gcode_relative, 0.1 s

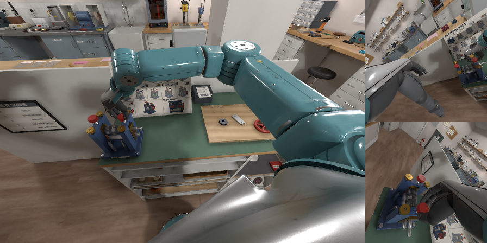R 529 1 1053, 0 0 -100, 83 56 0, 24, tips 13 24 124, 25 61 125, 7 63 126. L 413 230 1322, 0 0 -100, -100 0 0, 96, tips 15 12 123, 21 -106 124, 4 -106 125. Base. Head -30 48. Camera 130 -40 1382, 58 -33 -74, -50 -87 0

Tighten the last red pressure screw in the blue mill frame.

T1 G91 G1 X0.0 Y0.0 Z0.0 A0.0 B0.0 C0.0 S10.3
T1 M100 (thumb) -5.7 -12.1 2.0
T1 M100 (index) 0.0 5.0 1.0
T1 M100 (middle) 0.0 7.0 2.0
